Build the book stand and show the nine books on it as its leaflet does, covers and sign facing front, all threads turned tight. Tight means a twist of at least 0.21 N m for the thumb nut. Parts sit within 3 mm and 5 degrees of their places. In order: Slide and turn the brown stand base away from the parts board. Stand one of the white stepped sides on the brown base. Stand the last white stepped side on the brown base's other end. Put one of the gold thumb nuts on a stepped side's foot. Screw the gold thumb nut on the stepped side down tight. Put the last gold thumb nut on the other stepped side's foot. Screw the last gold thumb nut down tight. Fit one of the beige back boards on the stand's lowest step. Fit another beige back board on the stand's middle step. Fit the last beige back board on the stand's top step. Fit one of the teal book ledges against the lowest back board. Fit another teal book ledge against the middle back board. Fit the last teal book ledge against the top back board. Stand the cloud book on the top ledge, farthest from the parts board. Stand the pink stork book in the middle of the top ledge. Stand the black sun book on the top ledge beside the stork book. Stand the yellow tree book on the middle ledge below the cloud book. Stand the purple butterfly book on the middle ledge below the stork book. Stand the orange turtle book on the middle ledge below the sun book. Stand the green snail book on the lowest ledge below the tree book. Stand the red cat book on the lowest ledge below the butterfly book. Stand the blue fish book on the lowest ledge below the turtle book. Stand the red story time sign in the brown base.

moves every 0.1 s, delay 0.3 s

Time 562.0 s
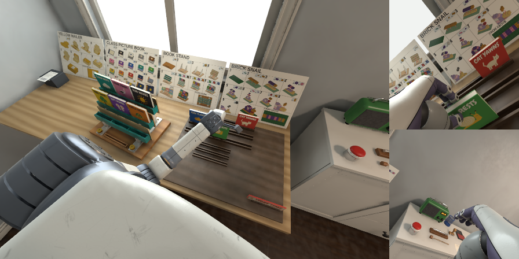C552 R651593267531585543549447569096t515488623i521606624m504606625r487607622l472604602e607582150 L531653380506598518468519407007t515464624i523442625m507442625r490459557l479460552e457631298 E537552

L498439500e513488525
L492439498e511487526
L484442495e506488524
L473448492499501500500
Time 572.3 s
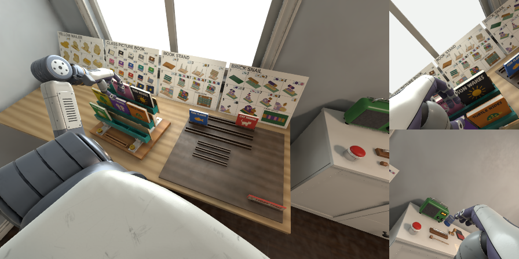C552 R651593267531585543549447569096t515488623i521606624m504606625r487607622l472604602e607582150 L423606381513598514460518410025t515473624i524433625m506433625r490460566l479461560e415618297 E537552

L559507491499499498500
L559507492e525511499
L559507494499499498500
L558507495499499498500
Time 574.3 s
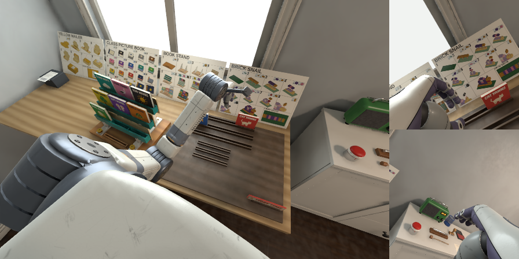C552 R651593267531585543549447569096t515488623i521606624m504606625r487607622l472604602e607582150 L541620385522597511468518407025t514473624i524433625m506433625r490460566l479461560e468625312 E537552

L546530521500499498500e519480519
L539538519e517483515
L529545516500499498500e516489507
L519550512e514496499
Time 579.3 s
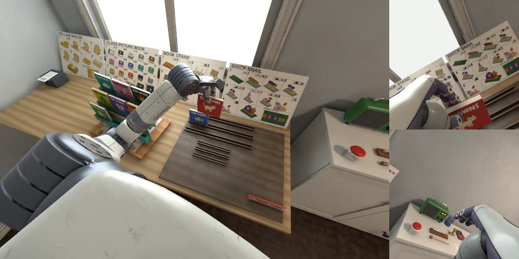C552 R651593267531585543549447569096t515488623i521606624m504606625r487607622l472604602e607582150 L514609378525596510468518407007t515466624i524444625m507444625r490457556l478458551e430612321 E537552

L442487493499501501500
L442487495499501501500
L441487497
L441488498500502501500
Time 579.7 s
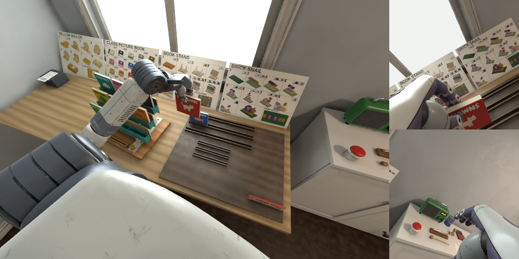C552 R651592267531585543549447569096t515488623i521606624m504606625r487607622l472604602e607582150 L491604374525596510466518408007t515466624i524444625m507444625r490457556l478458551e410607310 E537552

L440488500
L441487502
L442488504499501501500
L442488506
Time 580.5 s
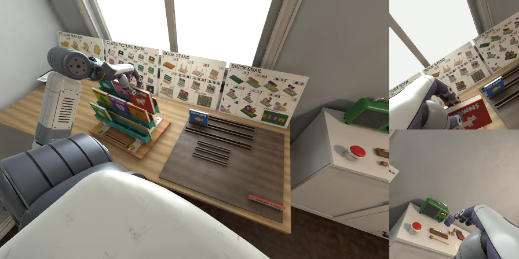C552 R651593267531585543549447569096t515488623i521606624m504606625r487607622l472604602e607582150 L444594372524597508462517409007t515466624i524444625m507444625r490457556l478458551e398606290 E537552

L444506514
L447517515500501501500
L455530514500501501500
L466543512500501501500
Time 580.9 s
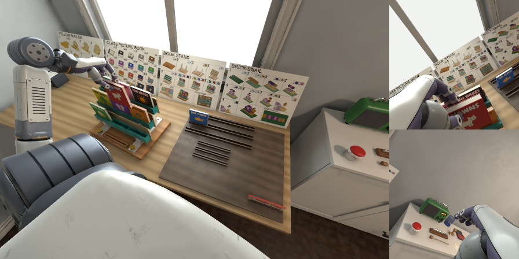C552 R651593267531585543549447569096t515488623i521606624m504606625r487607622l472604602e607582150 L420591376523597507461516409007t516466624i524444625m507444625r490457556l478458551e396602291 E537552

L478553508
L489557505
L496557502
L500556500
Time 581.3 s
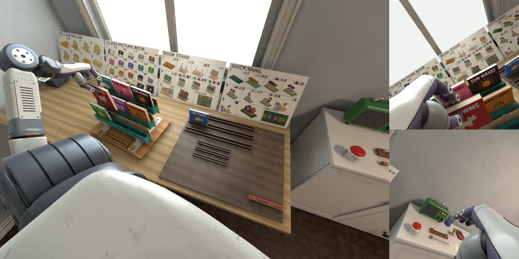C552 R651592267531585543549447569096t515488623i521606624m504606625r487607622l472604602e607582150 L402602381523597506459516410007t516466624i524444625m507444625r490457556l478458551e395602291 E537552

L500547500
L500535500
L500521500
hold
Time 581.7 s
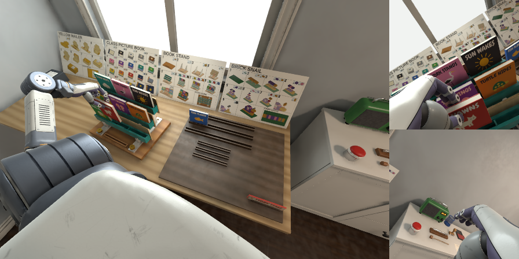C552 R651593267531585543549447569096t515488623i521606624m504606625r487607622l472604602e607582150 L399625383523597506459515410007t516466624i524444625m507444625r490457556l478458551e400609287 E537552

L500502500
L500499500
hold
hold
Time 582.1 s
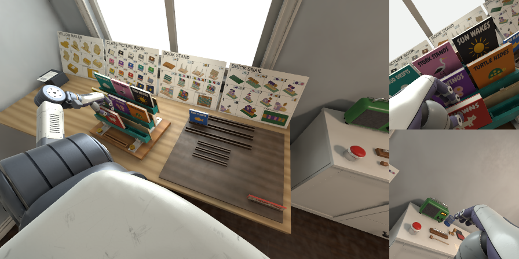C552 R651592267531585543549447569096t515488623i521606624m504606625r487607622l472604602e607582150 L399635382523597507459516410007t516466624i524444625m507444625r490457556l478458551e403612285 E537552

hold
hold
L500499499
hold
L500500499
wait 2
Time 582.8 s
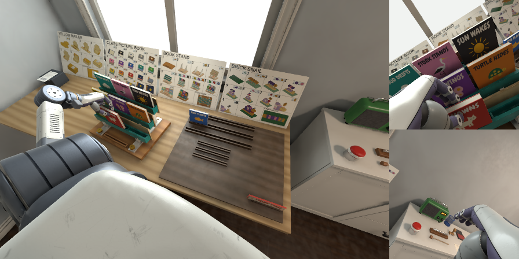C552 R651593267531585543549447569096t515488623i521606624m504606625r487607622l472604602e607582150 L399635382522597507459516410007t516466624i524444625m507444625r490457556l478458551e403612285 E537552

hold
L501501502
L502502503
L502502504
L502502504
L502502504
L502502504
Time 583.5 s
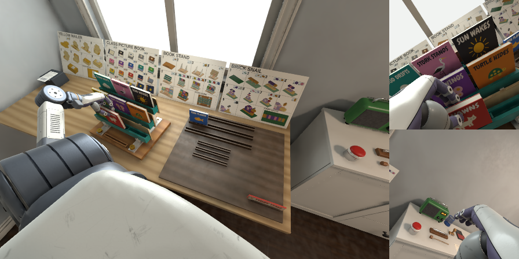C552 R651593267531585543549447569096t515488623i521606624m504606625r487607622l472604602e607582150 L399636383523597507459516410007t516466624i524444625m507444625r490457556l478458551e403612285 E537552

L502502504
L502502504
L502503503
L501504501
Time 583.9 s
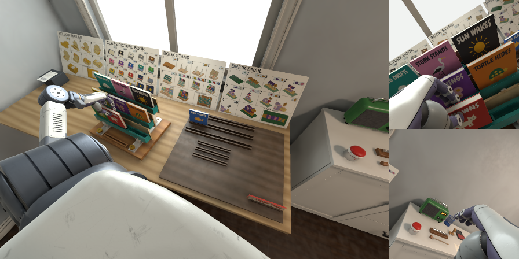C552 R651593267531585543549447569096t515488623i521606624m504606625r487607622l472604602e607582150 L400637384523597506459516410007t516466624i524444625m507444625r490457556l478458551e403612287 E537552

L500504499
L500503499
L501502499
L502501499
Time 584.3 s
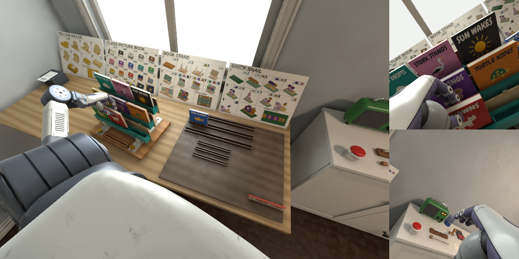C552 R651593267531585543549447569096t515488623i521606624m504606625r487607622l472604602e607582150 L401638386523597507459516410007t516466624i524444625m507444625r490457556l478458551e404612287 E537552

L502501499
L501501500
L500503500499500499500
L499504501
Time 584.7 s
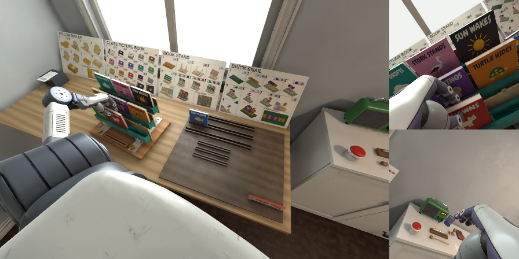C552 R651593267531585543549447569096t515488623i521606624m504606625r487607622l472604602e607582150 L401639385523597507459516410007t516466624i524444625m507444625r490457556l478458551e404613287 E537552

L498505501499500498500
L498505501
L498506501499500499500
L499505501499500499500
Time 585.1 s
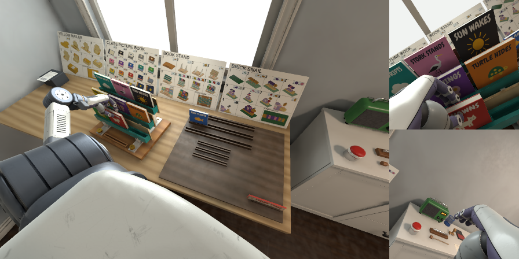C552 R651593267531585543549447569096t515488623i521606624m504606625r487607622l472604602e607582150 L401640385523597506459515410007t516466624i524444625m507444625r490457556l478458551e404613287 E537552

L499505501
L499505501500500499500
L499506501500500499500
L499506500
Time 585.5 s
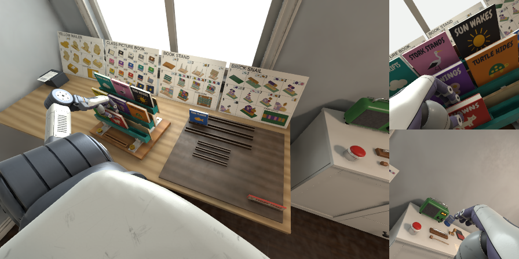C552 R651593267531585543549447569096t515488623i521606624m504606625r487607622l472604602e607582150 L400643386525597504459515410007t516466624i524444625m507444625r490457556l478458551e404612288 E537552

hold
hold
L499501499t503483494m499507497
L499502499t501492498i499504499m499503499
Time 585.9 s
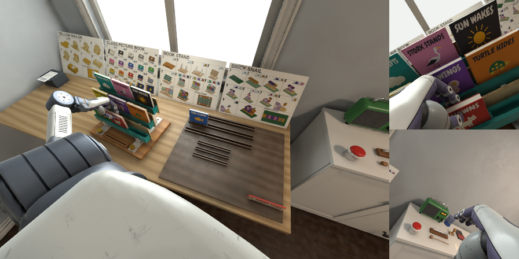C552 R651593267531585543549447569096t515488623i521606624m504606625r487607622l472604602e607582150 L400645386526596504460515410007t516466624i524444625m507444625r490457556l478458551e405613289 E537552

L499501498t500501500i500499500m500499500
Lt500503500i500497500m500498500
Lt500504500i500496500m501496500
Lt500505500i500492500m500493500r500501502l500501501
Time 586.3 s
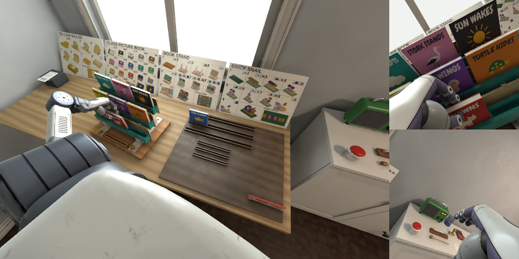C552 R651593267531585543549447569096t515488623i521606624m504606625r487607622l472604602e607582150 L400645386526596505460515410008t516466624i524444626m507443625r490457556l478458551e405613289 E537552

Lt500502500i500494500r500502506l501502505
Lm499497500r500500505l501501504
Lr500501503l500500504
Lt499500500i499500500r500500502l501501504
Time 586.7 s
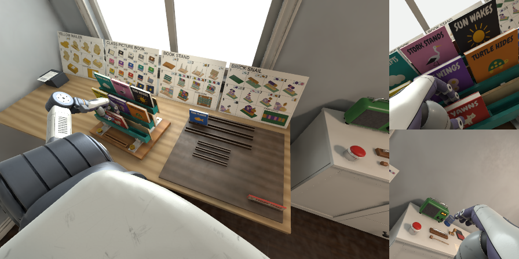C552 R651593267531585543549447569096t515488623i521606624m504606625r487607622l472604602e607582150 L400645385526596504460515410019t516471624i524437626m507437625r490458557l478459551e405613288 E537552

Lr500500502l501501504
L500495500r500500502
L500485500r500500502
L501471499r500500502
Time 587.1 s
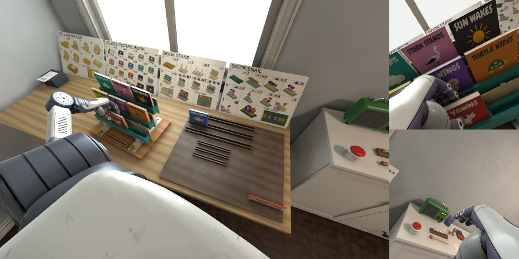C552 R651593267531585543549447569096t515488623i521606624m504606625r487607622l472604602e607582150 L400645385526596504460515410021t515471624i524435626m506435625r490459562l478461557e405613289 E537552

L502460498r500500502
L509454495t500502500i500498500m500498500
L518453491r500501501
L530458486501499501500
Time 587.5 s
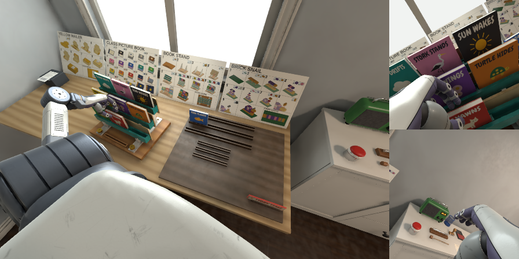C552 R651593267531585543549447569096t515488623i521606624m504606625r487607622l472604602e607582150 L400638385526596504460515410021t515471624i523435626m506435625r490459565l479461559e404612288 E537552

L541469481
L550481478501499502500
L554492479501499502500
L556499481501499502500
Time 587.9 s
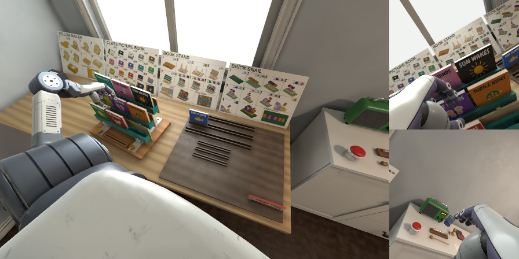C552 R651593267531585543549447569096t515488623i521606624m504606625r487607622l472604602e607582150 L408620381525597506460516410025t515473624i523433626m506434625r490460566l479461559e401610287 E537552

L556504484501498501500
L557506487501498502500
L558507491502499502500
L559507495502499502500
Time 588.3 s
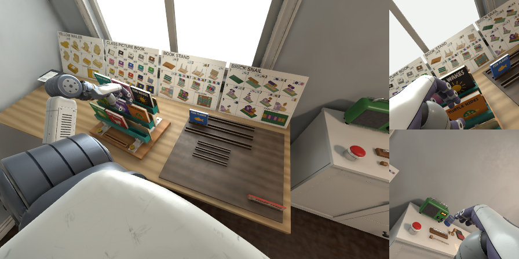C552 R651593267531585543549447569096t515488623i521606624m504606625r487607622l472604602e607582150 L430617374522597508461516409025t515473624i523433626m506433625r490460566l479461559e405615280 E537552

L559507500502498502500
L558507505502498502500e523511519
L557507510502498503500e526511525
L556507516502498503500e529509531
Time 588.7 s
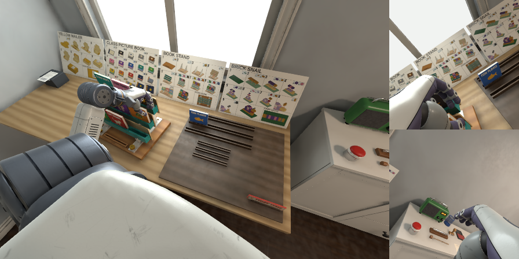C552 R651593267531585543549447569096t515488623i521606624m504606625r487607622l472604602e607582150 L453620371518598510463517408025t515473624i523433626m506433625r490460566l479461559e411620278 E537552

L553507521502498503500e531507534
L551507527502499502500
L548508532502499502500
L544511537502498503500
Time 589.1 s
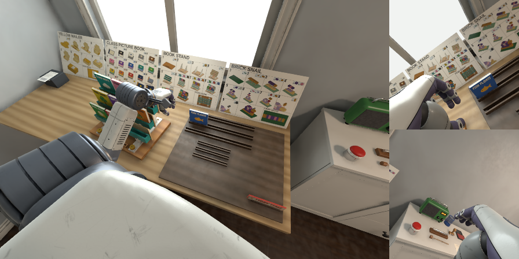C552 R651593267531585543549447569096t515488623i521606624m504606625r487607622l472604602e607582150 L475623376514598513465517408025t515473624i523433626m506433625r490460566l479461559e421624288 E537552

L540515540502498503500
L535523539502498502500
L529532538502498502500
L522541531
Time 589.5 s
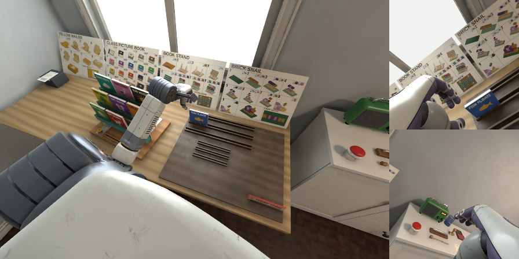C552 R651593267531585543549447569096t515488623i521606624m504606625r487607622l472604602e607582150 L494627390509598516467518407025t515473624i523433626m506433625r490460566l479461559e434625302 E537552

L514546522
L507544513501500500500
L502535506
L499522501
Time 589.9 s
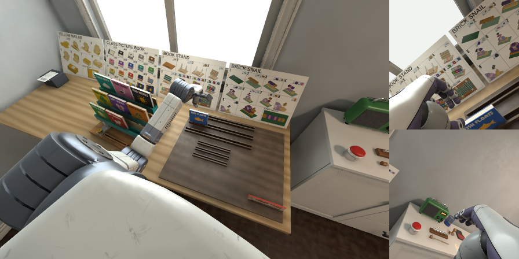C552 R651593267531585543549447569096t515488623i521606624m504606625r487607622l472604602e607582150 L504639404506598517468518407025t515473624i523433626m506433625r490460566l479461559e446624310 E537552

L499510499
hold
hold
hold
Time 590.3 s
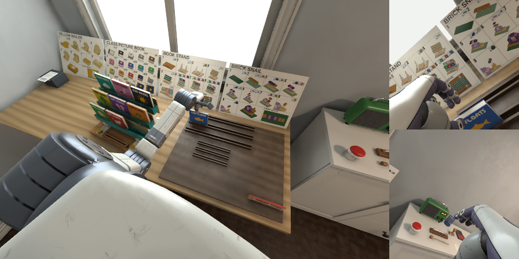C552 R651593267531585543549447569096t515488623i521606624m504606625r487607622l472604602e607582150 L506652406506598518468519407025t515473624i523433626m506433625r490460566l479461559e449626309 E537552

hold
L500500501
L500501501
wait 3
L500506500
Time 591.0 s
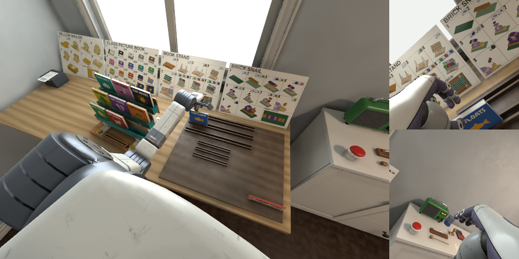C552 R651593267531585543549447569096t515488623i521606624m504606625r487607622l472604602e607582150 L506652406506598518468519407025t515473624i523433626m506433625r490460566l479461559e449626308 E537552

L500513500
L500518499
L500517500t500494500i500506500m500505500
L500515500
L500512500t500494500i500506500m500505500
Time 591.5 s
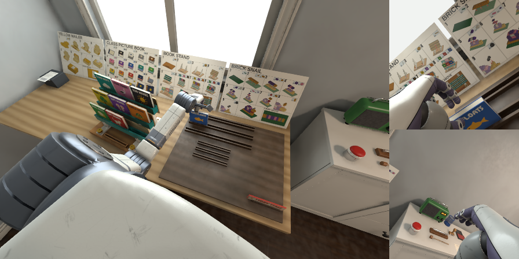C552 R651593267531585543549447569096t515488623i521606624m504606625r487607622l472604602e607582150 L506655406506598518468519407025t515473624i523433626m506433625r490460566l479461559e449626308 E537552

L500507499t500495500i500506500m500505500
Lt500495500i500506500m500505500
Lt500499500m500505500
Lt501496499i500503499m500502499
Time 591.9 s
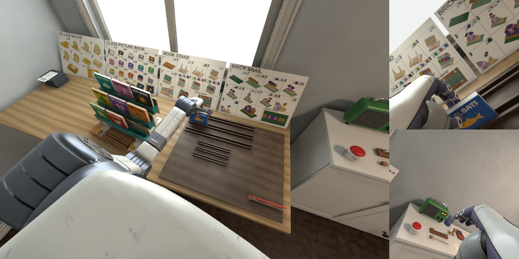C552 R651593267531585543549447569096t515488623i521606624m504606625r487607622l472604602e607582150 L506661406506598518468519407013t515467625i523440626m506439625r490460566l479461559e449627307 E537552

Lt501488496i499506497m500504497r500500498l500500499
Lt502481493i498508496m499506496r500500497l501500497
L500501500t502480492i498510496m499508496r500500497
Lt502481493r500500497l501499497
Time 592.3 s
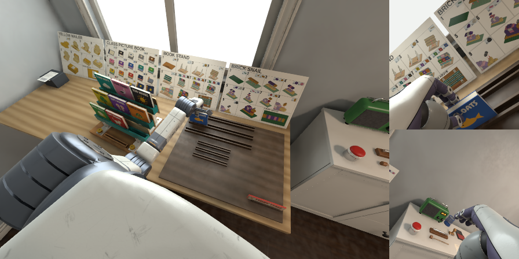C552 R651593267531585543549447569096t515488623i521606624m504606625r487607622l472604602e607582150 L506661406506598518468519407009t515466625i524443626m506442626r490460566l479461559e449627306 E537552

Lr500500497
Lr500500497l500500498
Lr500499497l500500498
hold
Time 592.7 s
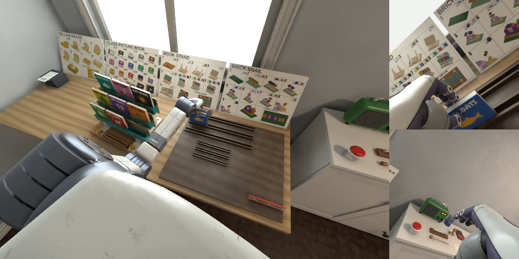C552 R651593267531585543549447569096t515488623i521606624m504606625r487607622l472604602e607582150 L506661406506598518468519407007t515464624i524442626m506442625r490460562l479460556e449627306 E537552

Lr500499497l500499498
L500495500
L500485500
L500471501r500499499l500499499
L500458501
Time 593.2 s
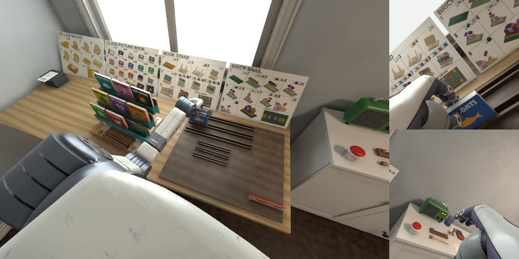C552 R651593267531585543549447569096t515488623i521606624m504606625r487607622l472604602e607582150 L506661406506598518468519407007t515464624i524442625m506442625r490459558l478460552e449627306 E537552

L500448500
L499441499r500499499
L496441495
L490441491
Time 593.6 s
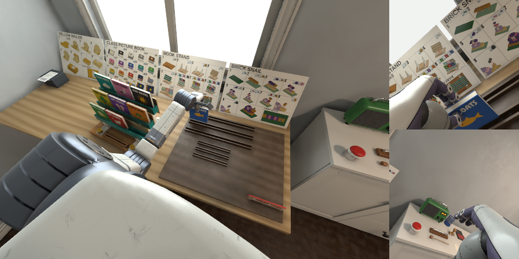C552 R651593267531585543549447569096t515488623i521606624m504606625r487607622l472604602e607582150 L506649406506598518468519407007t515464624i524443625m506442625r490458557l478459551e449626308 E537552

L483445485
L476448479500501501500
L470455474
L464463470499502501500
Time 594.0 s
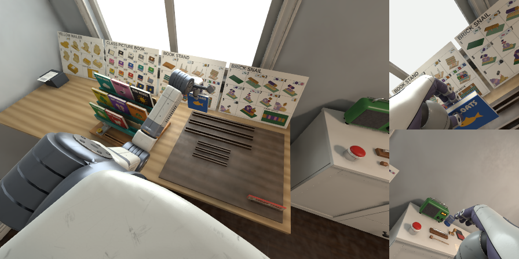C552 R651593267531585543549447569096t515488623i521606624m504606625r487607622l472604602e607582150 L503625403506598518468519407007t515464624i524443625m506442625r490457556l478458551e447622314 E537552

L459470468
L455475467499502501500
L452480468499502501500
L450483468499503501500
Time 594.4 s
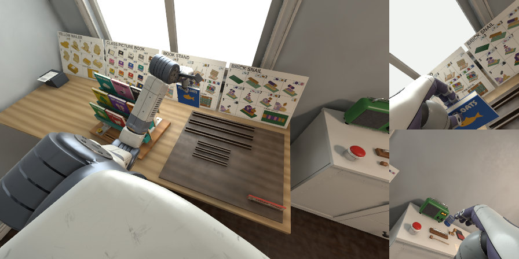C552 R651593267531585543549447569096t515488623i521606624m504606625r487607622l472604602e607582150 L491608393506598518466519408007t515464624i524443625m506442625r490457556l478458551e440620316 E537552

L449486470
L447487473499502501500e478500478
L444489477499502502500e478499477
L442493480499503502500e469494473
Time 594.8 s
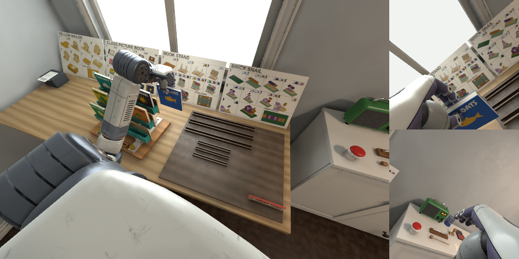C552 R651593267531585543549447569096t515488623i521606624m504606625r487607622l472604602e607582150 L472600380506598518463519409007t515464624i524443625m506442625r490457556l478458551e427619309 E537552

L441499484499503501500e470494470
L440506489499503501500e480498470
L446518495499503501500e494505470
L453532500e501509469
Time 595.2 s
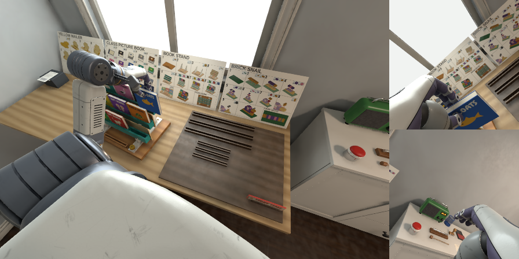C552 R651593267531585543549447569096t515488623i521606624m504606625r487607622l472604602e607582150 L450596370504598517460518410007t515464624i524443625m506442625r490457556l478458551e418619299 E537552

L465545502499501501500e508512467
L478554502499501501500e514514466
L489557501e518514468
L497557501
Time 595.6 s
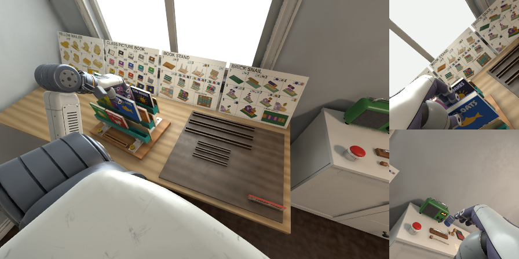C552 R651593267531585543549447569096t515488623i521606624m504606625r487607622l472604602e607582150 L430605368505599516457516411007t515464624i524443625m506442625r490457556l478458551e414620286 E537552

L499550500
L501536500
L500521500
L500510500
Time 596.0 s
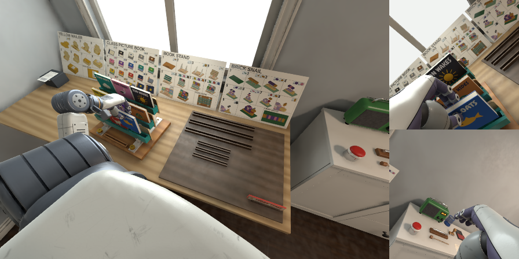C552 R651593267531585543549447569096t515488623i521606624m504606625r487607622l472604602e607583150 L426628369504599515456515412007t515464624i524443625m506442625r490457556l478458551e420626274 E537552

hold
hold
hold
hold
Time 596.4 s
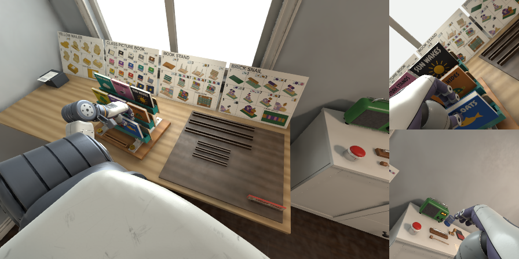C552 R651593267531585543549447569096t515488623i521606624m504606625r487607622l472604602e607582150 L425636369504599515456515412007t515464624i524443625m506442625r490457556l478458551e424627270 E537552

hold
L501500502
L502501504501499500500
L503502505
L503502504501499500500
L502501504
L502501504
